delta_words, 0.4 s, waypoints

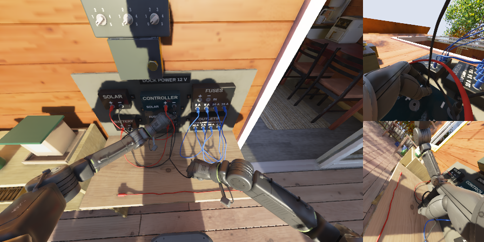R 34 529 213, -28 94 19, -90 -32 30, 0, tips 10 34 104, 14 40 104, 6 38 53, -9 36 47, -19 35 43. L -38 466 476, 61 31 73, -50 86 6, 1, tips 15 -29 105, 13 -48 106, 6 -38 52, -9 -36 47, -18 -35 42. Base. Camera 654, 0 71 70, 100 0 0

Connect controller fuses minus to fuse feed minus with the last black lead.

R left 37 down 48 near 3 cw 13 tipright 11 open 1t504515494i503486493m500500500r500500500l500500501 L away 1 close 1t501476490i505527487m500500500r500501500l501501501
